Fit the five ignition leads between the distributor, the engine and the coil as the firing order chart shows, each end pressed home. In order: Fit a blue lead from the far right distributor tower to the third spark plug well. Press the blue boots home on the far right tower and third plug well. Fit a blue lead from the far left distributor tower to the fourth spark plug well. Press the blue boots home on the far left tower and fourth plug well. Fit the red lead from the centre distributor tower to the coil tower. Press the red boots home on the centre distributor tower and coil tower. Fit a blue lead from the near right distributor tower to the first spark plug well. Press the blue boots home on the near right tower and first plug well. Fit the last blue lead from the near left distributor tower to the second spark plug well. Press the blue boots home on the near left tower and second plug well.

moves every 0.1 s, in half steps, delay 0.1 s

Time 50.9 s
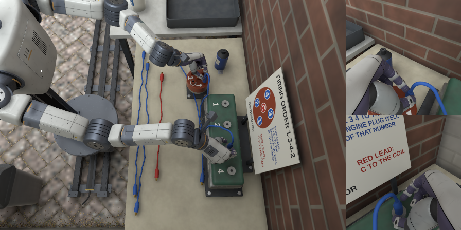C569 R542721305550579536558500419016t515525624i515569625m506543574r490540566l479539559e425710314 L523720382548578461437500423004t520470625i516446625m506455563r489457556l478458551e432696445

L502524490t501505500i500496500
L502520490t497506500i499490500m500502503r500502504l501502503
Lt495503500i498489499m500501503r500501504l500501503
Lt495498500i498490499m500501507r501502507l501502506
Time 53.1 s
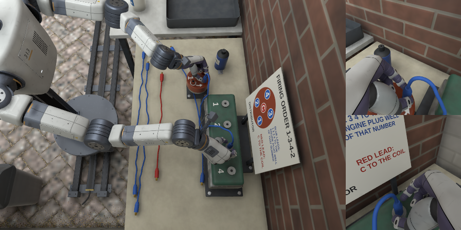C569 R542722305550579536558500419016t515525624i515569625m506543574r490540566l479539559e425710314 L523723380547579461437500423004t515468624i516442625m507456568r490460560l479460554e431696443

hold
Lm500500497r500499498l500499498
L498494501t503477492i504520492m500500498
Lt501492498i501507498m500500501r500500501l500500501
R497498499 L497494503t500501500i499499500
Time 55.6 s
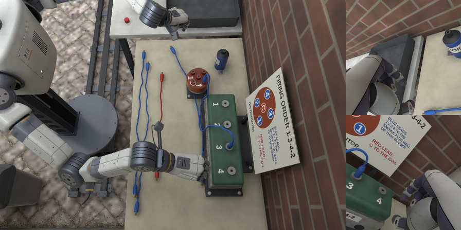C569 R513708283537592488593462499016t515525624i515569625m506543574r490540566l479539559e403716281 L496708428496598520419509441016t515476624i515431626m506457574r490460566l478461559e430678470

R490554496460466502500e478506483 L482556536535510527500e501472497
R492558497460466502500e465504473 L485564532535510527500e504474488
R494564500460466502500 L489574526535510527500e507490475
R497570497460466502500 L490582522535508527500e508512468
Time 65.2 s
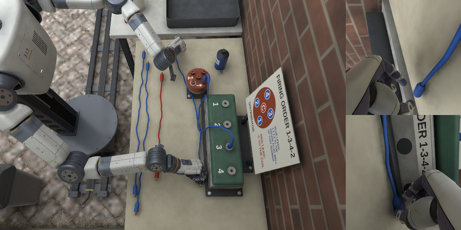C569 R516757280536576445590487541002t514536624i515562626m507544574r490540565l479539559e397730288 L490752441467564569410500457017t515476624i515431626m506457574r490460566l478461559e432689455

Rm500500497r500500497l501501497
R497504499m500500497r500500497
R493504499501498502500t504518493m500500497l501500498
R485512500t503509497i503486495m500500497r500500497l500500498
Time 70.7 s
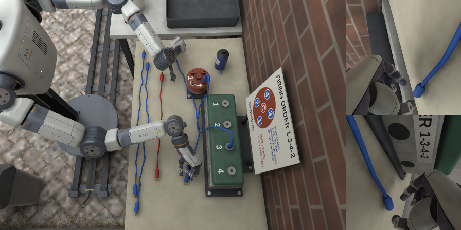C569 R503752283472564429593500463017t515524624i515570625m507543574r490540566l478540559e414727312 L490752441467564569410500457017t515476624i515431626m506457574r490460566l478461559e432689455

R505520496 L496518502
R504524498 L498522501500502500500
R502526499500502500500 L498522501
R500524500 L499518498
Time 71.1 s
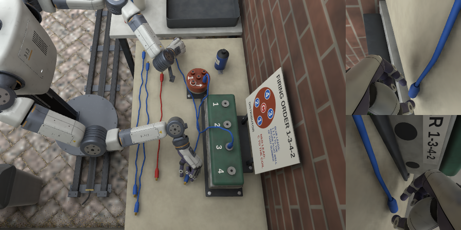C569 R504756282471564429593500462017t515524624i515570625m507543574r490540566l478540559e414727313 L489756441469564570409500459017t515476624i515431626m506457574r490460566l478461559e432691455

R500516500 L500514500
R500512500 L500510500
L500504500
Li500499500
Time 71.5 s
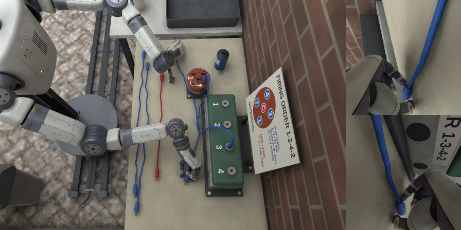C569 R504759282471564429592500461017t514524624i515570625m507543574r490540566l478540559e414727314 L489758441469564570409500459016t515476624i515431625m506457574r490460566l478461559e432693455

hold
Rt502500500
hold
R500502500 L500502500t501500500
R500498500i500499500 L500498500
R500496500t501504500i500495500 L500496500t501496500i500505500
hold
Rt500504500i500495500 Lt500496500i500505500
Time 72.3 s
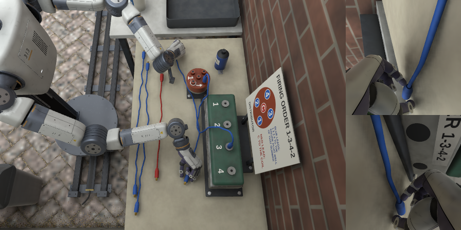C569 R504758282470564429592500461014t515526624i515567625m507543574r490540566l478540559e414727314 L489757441469564570409500459014t515474624i515433626m506457574r490460566l478461559e432692455

Rt500503500i500495500 L500498500t499497500i500505500
Rt500503500i500495500 Lt499497500i500505500
Rt500503500i501495500 Lt500497500i501505500
Rt500504500i501495500 Lt501496500i501506500
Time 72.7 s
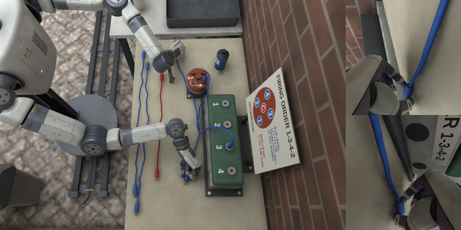C569 R504758282470564429592500461008t515530624i515562626m507543574r490540566l478540559e414727314 L489757441469564570409500459007t515470624i515439626m506457574r490460566l478461559e432692455

Rt500501500i500499500 Lt501496499i501505498
Rt501509497i502490496m500500499r500500499 Lt501486495i502515494m500500498r500500498l500500498
Rt502519493i503480491m500500497r500500497l501500498 Lt502476491i504524489m500500497r500500497l501500497
Rt503527489i505473487 Lt503473489i505525488m500500497
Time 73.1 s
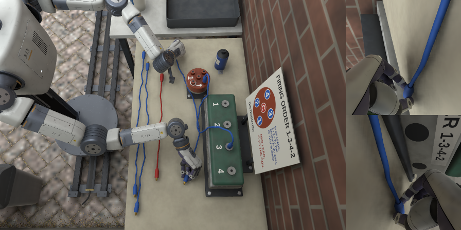C569 R504758282470564429592500461005t515531624i516559625m507543573r490540565l478540559e414727314 L489757441469564570409500459004t515469624i516442625m506457573r490460565l478461558e432692455

Ri505475489m500500497r500500497l501501497 Li505526488m500500497r500500497l501499497
R501492502m500500497r500500497 L501494497m500500497r500500497
R502480506m500500497l500500498 L502480495m500500497l500500498
R506458508504502494500i505475488m500500497r500500497l500500498 L504458490496500495500t502481494i503519493m500500497r500500497l500500498
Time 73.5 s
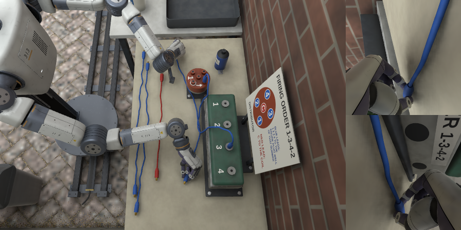C569 R504757282470564429592500461004t515532624i516559625m507544569r490540561l479540556e415726314 L489756441469564570409500459003t515468624i516442625m506456569r490460561l479460555e432691455

R505440511512506488500 L507438486487496490500t501489497i502512496m500500497l500500498
R506424510522510480500m500500497r500500497l500501498 L509422481478492483500m500500497r500499497l500499498e503452527
R506418510528514473500 L510414478471490477500i502512496m500500497l500499498
R508416510531516470500m500500497r500501498l500501498 L510412476467488473500m500500497r499499498
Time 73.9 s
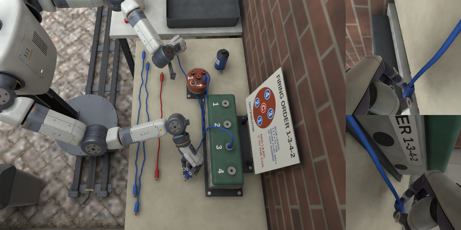C569 R506745285474574438590495457004t515533624i516559625m507544566r491540559l479541554e416724313 L491744437473574562410503456005t515469624i516441625m507456566r491459558l479460552e432683460

R509422507534516468500 L510416476464486470500
R510424504536516468500 L510420476461486469500
R509428501536518468500m500501498r499501499l500500499 L510426476461486469500m500499499r500499499l500499499e490472539
R511430500534518468500 L511432474463486468500
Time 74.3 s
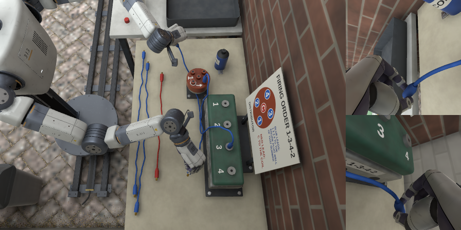C569 R508730287487591461582487445004t515533624i516559625m507544564r491541557l478542552e419720314 L494728432486591538416509446003t515468624i516443625m507456563r490459557l478459551e431677468

R512432497536518466500 L513436473463486468500t501493498i501506498r500498499
R513436495536518466500r500502499 L512440471464486470500t501494498i501506498
R513440495534516468500 L514444470464488472500t499502503i499497503m499501512r500502510l501503509
R509460496521510478500 L509464479474492480500t500502502
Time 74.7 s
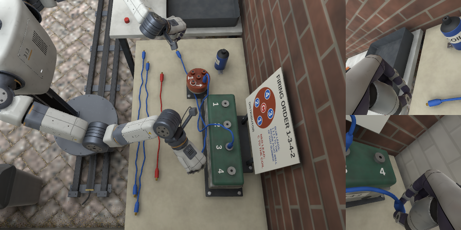C569 R511717287507599485571485431004t515533624i516559625m507545562r490542556l478542551e421716315 L497715425505599512424512436000t515461622i517450623m507455563r490457556l478458551e429675473

R504484498510504492500 L505486491t500500502i500500502
Lt500495500
hold
Lt501496499i501505499
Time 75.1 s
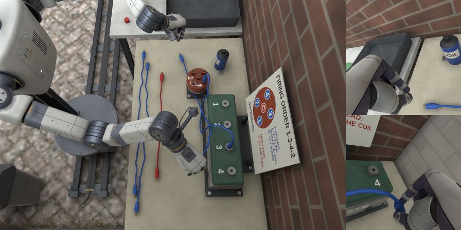C569 R512713287512599492568486428004t515533624i516559625m507545562r490543556l478542551e422716315 L498712423511599504427511433000t515461625i517449626m506456575r490460566l479461559e429675474

Lt501495498i501506498m501500497r500500498l500500498
L502504504503502503500t500498499i500502499l500500499
L505512511507504506500t500506500i499492501m500500499r500500499
L507522512513506510500t500513500i498484500m500500502r500500501l500500501
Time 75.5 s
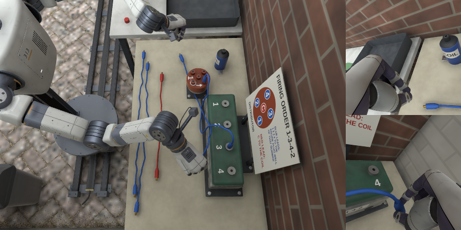C569 R512713287512599492568485428004t515533624i516559625m507545562r490543556l478542551e422716315 L498712423510599506426511434000t515461624i517449625m507456572r490460564l479461558e429675473

L507532512521510515500t500514500i498483500r500500502
L505540507527514519500
L506544504533516523500t500505500
L506548504537516526500
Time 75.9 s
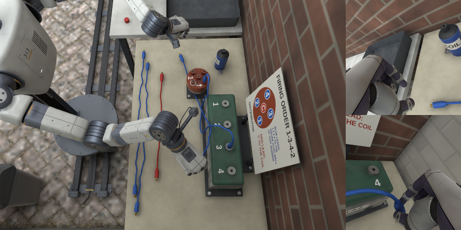C569 R512713287512599491568485428004t515533624i516559625m507545562r490543556l478542551e422716315 L499719426500598521420512442015t515474624i515432626m506456574r490460566l478461559e431676468

L505548502538518528500
L504550500538520530500
L504550498540520529500
L504554498540520529500
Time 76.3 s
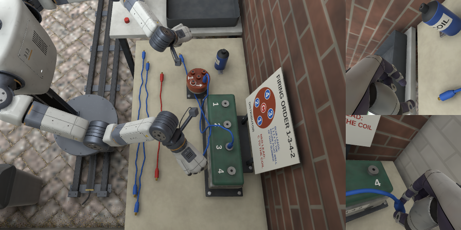C569 R512713287512599491568485428004t515533624i516559625m507545562r490543556l478542551e422716315 L500728427485587547411509455017t515476624i515431626m507456574r490460566l478461559e433678457

L504558498540520529500e507522432
L503564501533516523500
L503568501525512518500
L501566502515508509500
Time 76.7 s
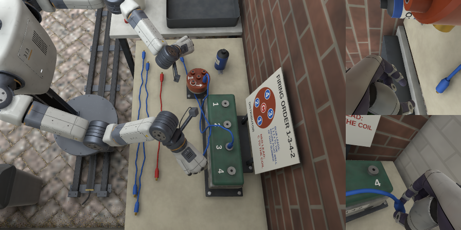C569 R512713287512599491568485428004t515533624i516559625m507545562r490543556l478542551e422716315 L500740428478568570405502468017t515476624i515431626m507456574r490460566l478461559e433685445

L500558500506504504500
L498544501
R500498500 L500528500
L501514502
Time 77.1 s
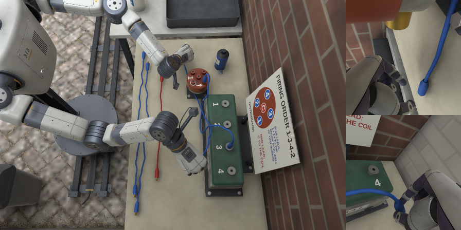C569 R512713287512599491568485428004t515533624i516559625m507545562r490543556l478542551e422716315 L500751429477564573404499471017t515476624i515431626m507456574r490460566l478461559e432691442

hold
L500502500
hold
Rt505526490
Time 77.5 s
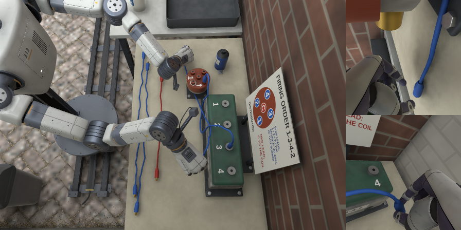C569 R512713287512599492568485428004t515533624i516559625m507545562r490543556l478542551e422716315 L500752429477564573404500471017t515476624i515431626m507456574r490460566l478461559e432691441

hold
L500504500
L500510500500498500500
L500518500
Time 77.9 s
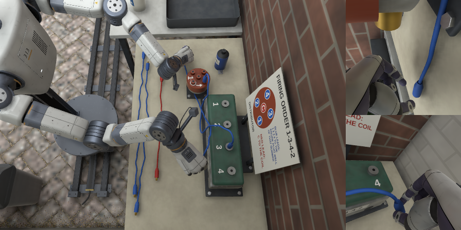C569 R512713287512599492568485428004t516532624i516558625m507545562r490543556l478542551e422716315 L500752429477564573404500471017t515476624i515431626m507456574r490460566l478461559e432692441

L500522500
L500520500
L500518500
L500512500
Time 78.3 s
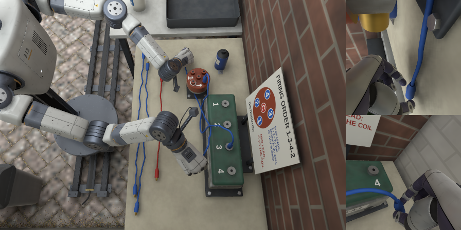C569 R512713287512599492568485428004t516532624i516558625m507545562r490543556l478542551e422716315 L500756429477564573405500470017t515476624i515431626m507456574r490460566l478461559e431694439

L500510500
hold
hold
hold
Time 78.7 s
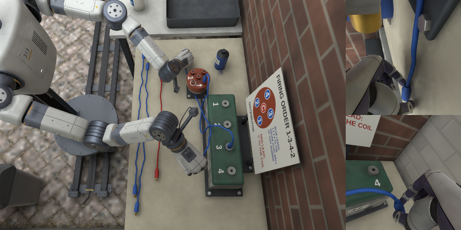C569 R512713287512599492568485428004t516532624i516558625m507545562r490543556l478542551e422716315 L500758429477564573405500470017t514476624i515431626m507456574r490460566l478461559e431695439

L500498500t501500500
L500496500t501494500i501506500
hold
Li500506500
L500498500t500496500i500506500
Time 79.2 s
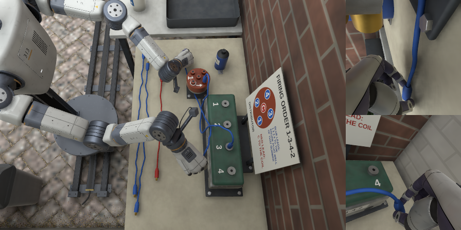C569 R512713287512599492568485428004t516532624i516558625m507545562r490543556l478542551e422716315 L500757429477564573405500470010t515471624i516436626m507456574r490460566l478461559e431695439

Lt499496500i500506500
Rt503526489 Lt500496500i501506500
Lt500495498i501506498
Lt502484494i503516493m500500497r500500497l501499498
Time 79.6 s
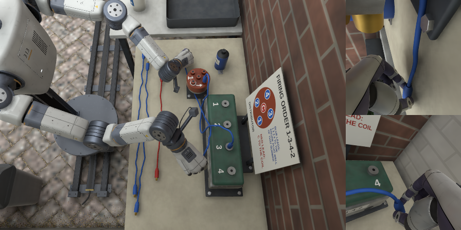C569 R512713287512599492568485428004t516532624i516558625m507545562r490543556l478542551e422716315 L500757429477564573405500470006t515469625i516440626m507456574r490460566l478461559e431695439

Lt503474489i505525488
Lt503472489i505526488m500500497r500500497l501500497
L500498500m500500497r500500497l500500498
L498488501m500500497r500500497l500500498
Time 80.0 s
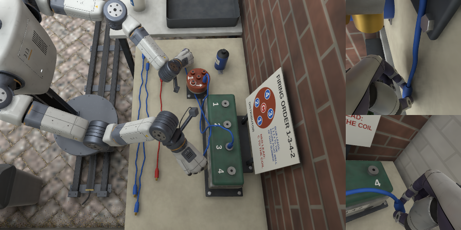C569 R512713287512599492568485428004t516533624i516559625m507545562r490543556l478542551e422716315 L500757429477564573405500470004t515468624i516441625m507456571r490460563l479461557e431695439

L492478501500498500500m500500497r500500497l500500498
L476470504499494498500m500500497r500500497l501499498e507474527
L457470507500490500500e506472536
L437474511500482500500t504473489m500500497r500499497l500499498
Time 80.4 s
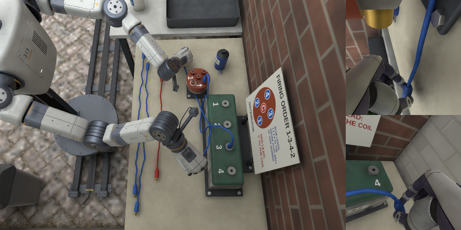C569 R513713287512599492568485428004t516533624i516559625m507545562r490543556l478542551e422716315 L497753429476565572405501468004t515467624i516441625m507456567r490460560l479460554e433690444

L425482512500478500500
L423480508497480499500m500500497l500500498
L427472502494482496500e499480544
L447450492487486490500m500499498r499499499l500499499e501454539
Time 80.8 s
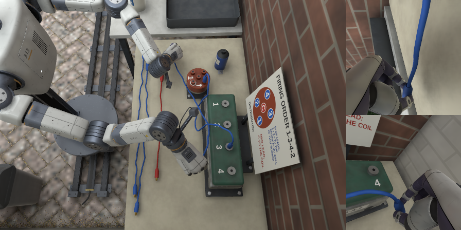C569 R513713287512599492568485428004t516533624i516559625m507545562r490543556l478542551e422716315 L482748431467566568410501456004t515467624i516441625m507456564r490459557l479459552e432688454

L470432484480488482500e503434533
L490424480474490478500e502422530
L498426479471490477500r500498499e497420525
L505430481470490476500e494422522
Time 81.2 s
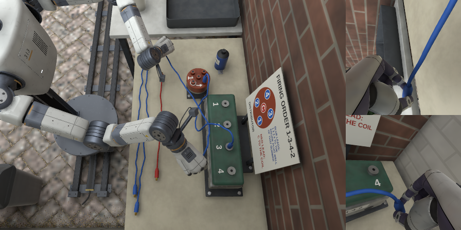C569 R512713287512599492568486428004t516533624i516559625m507545562r490543556l478542551e422716315 L477736427472579555414505449004t515467624i516441625m507455563r490458556l478458551e433673460

L505436481472490475500e491426519
L507434480472490475500e487422516
L508436477473490477500e484424513
L508436477474492478500e483432511
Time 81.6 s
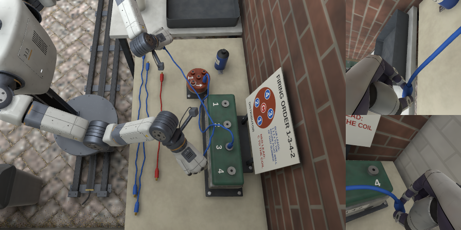C569 R512713287512599492568485428004t516533624i516559625m507545562r490543556l478542551e422716315 L478723422484592536419509442004t515467624i516441625m507455563r490457556l478458551e430658464

L508442477477494481500e485452511
L508450482483494485500
L506464484487496490500
L506474489493498494500
